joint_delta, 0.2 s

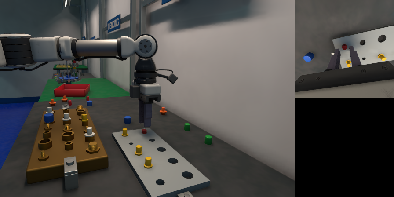R joints -40 96 89 69 84 92 152, 869 53 52, 1 -1 -100, -4 -100 1, 27. Torso joints 584. Base. Camera 623 -459 256, 43 87 -23, 90 -44 3

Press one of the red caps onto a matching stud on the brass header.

R496484511509511484497500
